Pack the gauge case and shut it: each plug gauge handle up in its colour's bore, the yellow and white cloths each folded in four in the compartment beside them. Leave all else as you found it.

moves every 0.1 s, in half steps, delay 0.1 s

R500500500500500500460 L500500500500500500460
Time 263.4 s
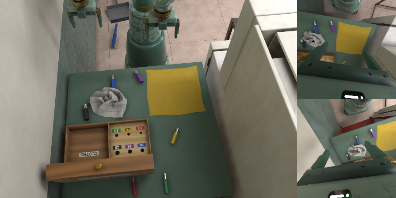C560 R426729475500600500600500501110e408689543 L510727455500600499600500501110e537685522

R500500500500498500460 L500500500500504500460
R503500499500496500460 L498500499500508500460
R504498498498492499470 L497500498501516498470
R505500496498488499500 L495502497501526498500
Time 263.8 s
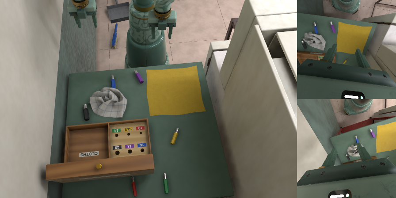C560 R426729475500600500600500504047e408689542 L509727455500600499600500496045e538685521

R506500494497482498500 L491502495501532498500
R508500493497478498500 L492502493502536497500
R509500492497476498500 L492502493504536498500
R509500492498474496500 L492500493503536499500
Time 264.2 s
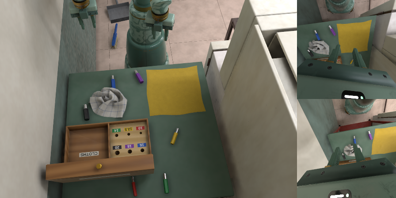C560 R428729473501600498598499518040e406688542 L508728454503600500596498472040e539684518

R509500492496474495500 L492500493501538498500
R509500492495474497500 L492502493502538497500
R511500493497474498500 L492502493502536497500
R511500493497476498500 L492502493501536498500
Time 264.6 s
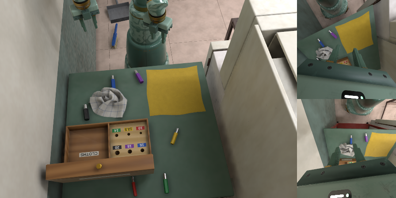C560 R430730471504600496593498537040e404687540 L506728452505600501584496446040e540682514

R509500492495476497500 L492502493503536499500
R509500492496474495500 L492502493504538498500
R509500492498474496500 L491502492502538497500
R511502493497474498500 L491502492501536498500
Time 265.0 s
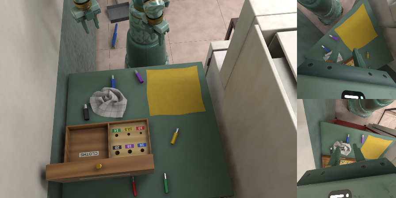C560 R432730469507600494584497554040e402686538 L504729451508600501565496425040e541679510

R511502493495474497500 L492502493501536498500
R511500493495476497500 L492502493501538498500
R509498492497476498500 L492500493502538497500
R509500492497474498500 L492502493504536498500
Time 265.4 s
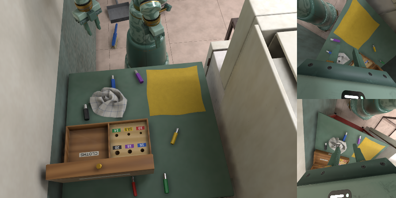C560 R434730468510599493572497569040e401686537 L502729449510600500542496409040e541677507

R508502493498474496500 L491502492503536499500
R511500493496474495500e501500494 L491502492501536498500
R511498493495474497500 L492500493502536497500
R511500493497476498500 L492500493501538498500
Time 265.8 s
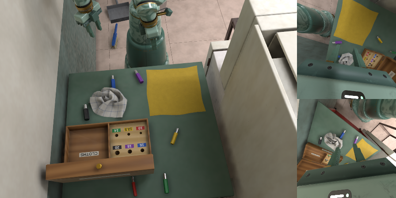C560 R436730466514599493557498582040e400685535 L500730447512599499515497401040e540675504

R510500494497476498500 L491502492501538498500
R510500494498474496500 L492502491502536497500
R508500493498476496500 L491502492502534497500
R507500492497482498500 L492502493501534498500
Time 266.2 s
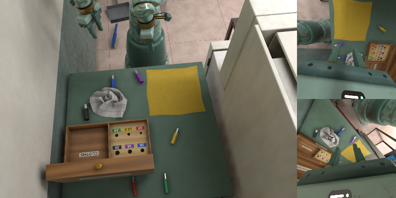C560 R438731464517598494540499592040e399684533 L498731445514599497487499401040e539673501

R505500496497488498500 L496502495503528499500
R504500500498492499500 L497500498502518501500
R502500501498494499500 L497498498500510500500
R500498500
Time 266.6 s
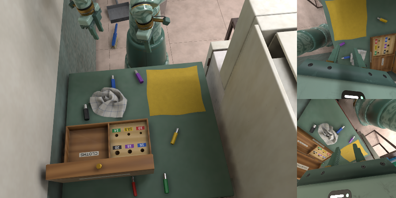C560 R439731463519598494532500595040e399684531 L497731444514599496469500405040e539671500

R500498500500500500500
hold
hold
hold
L501500503
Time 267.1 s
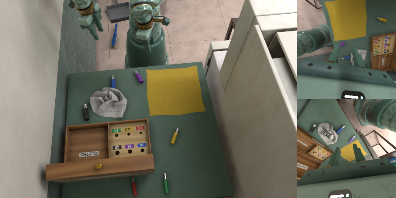C560 R439731463519598494531500595040e399684531 L497731444514599495468500405040e539671499

hold
R502498501
hold
L502498501
hold
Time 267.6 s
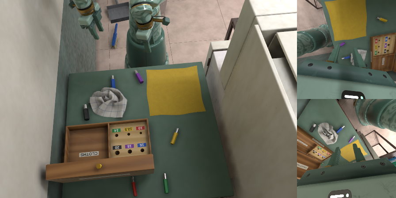C560 R440731463519598494531500595040e399684531 L497731444514599495469500405040e539671500

B501500501
R499500502 B504503510
B508509526
B513514542
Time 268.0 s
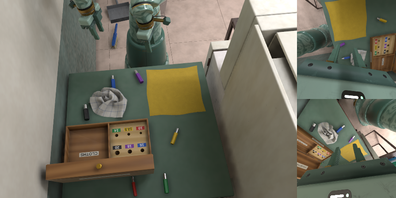C560 R441731462519598494530500595040e400684529 L499731444515599495470500405040e540671499

B518518554
B521521563
B522522567
B521522565
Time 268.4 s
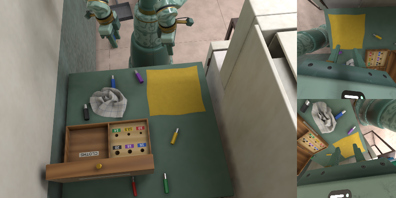C560 R464731449520598497515500599040e413684509 L524731440515599498485500401040e556671501

B519520559
B516516549
B512512535
B507506518
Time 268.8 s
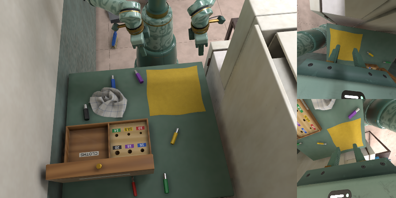C560 R492731438520598501497500600040e431684489 L553731440515599500502500400040e574671506

hold
hold
hold
hold
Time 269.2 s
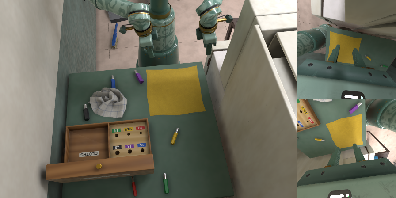C560 R497731437520598501494500600040e435684485 L558731440515599501506500400040e577671507

hold
hold
hold
hold
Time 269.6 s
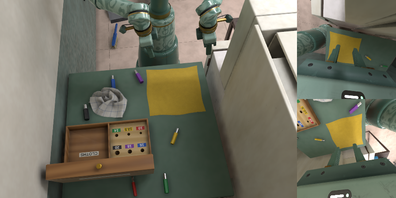C560 R498731437520598501494500600040e435684485 L558731440515599501505500400040e577671507

R499500502 L499500502
R502506501e492500493 L502506501e497508501
R502514501e484504484 L502516501e496518502
R500524500e483512481 L500524500e496528502
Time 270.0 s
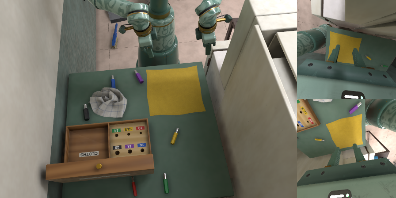C560 R497731437520598501494500600040e434684485 L558731440515599501505500400040e576672507

R498532499e485522482 L500532500e497538501
R499540502e486528485 L499540502e496544502
R500548500e487530486 L499550502e495544501
R502550501e489530487 L500550500e496542500
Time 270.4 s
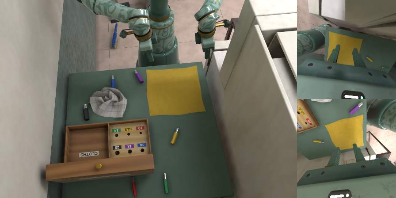C560 R497739437520598501495500600040e431688481 L558739440515599501505500400040e576679508

R500546500e490532490 L502548501e497542501
R500538500e492532491 L500540500e497542501
R499538502e493534492 L497536501e497542501
R499540502e493534492 L499538502e497544501
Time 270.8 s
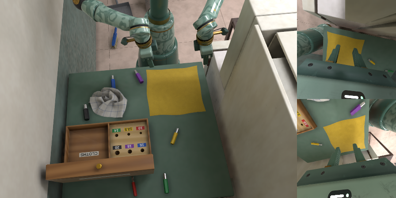C560 R497749437520598501494500600040e429695479 L558749440515599501506500400040e575688508

R499542502e493534492 L499542502e497544501
R500540500e495534493 L500540500e497542501
R500536500e495534493 L500538500e497542501
R500538500e495534493 L500540500e497542501
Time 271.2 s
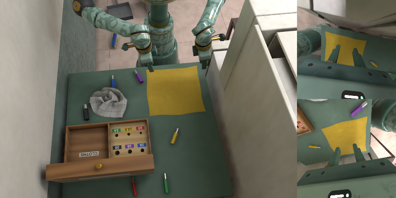C560 R497758437520598501494500600040e427703477 L558758440515599501506500400040e574698508

R502540501e495534493 L500540500e500542500
R502542501e495534493 L500540500e500542500
R499538502e495534493 L502538501e499544502
R497538501e495534493 L499540502e497544501
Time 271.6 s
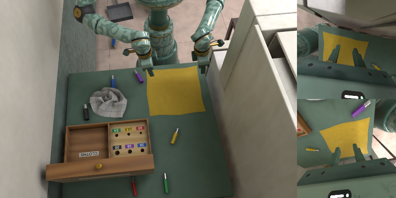C560 R497767437520598501494500600040e426710475 L558767440515599501505500400040e574707508

R500540500e495534493 L499540502e497544501
R502540501e498534492 L499540502e497544501
R500540500e496534491 L502540501e499544502
R500540500e496534491 L502540501e499544502
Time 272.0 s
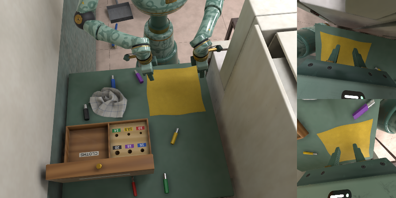C560 R497776437520598501494500600040e425718474 L558776440515599501506500400040e573716508

R499540502e496534491 L500540500e497544501
R499538502e496534491 L500540500e497544501
R500538500e494534490 L499540502e497544501
R502538501e495532488 L499538502e497544501
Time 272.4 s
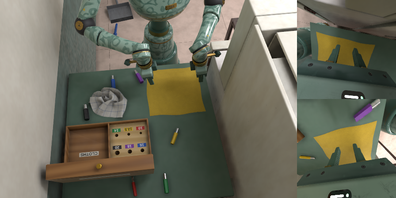C560 R497784437520598501494500600040e424725472 L558785440515599501505500400040e573726509

R500532500e494528487 L500532500e497544501
R500522500e493524484 L500522500e495542501
R499514502e494510487 L500512500e495528501
Re496498491 Le495510501
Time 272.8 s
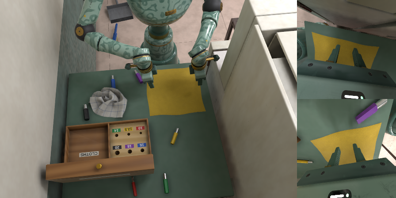C560 R497791437520598501495500600040e423731469 L558792440515599501506500400040e572736509

hold
hold
R502500501
hold
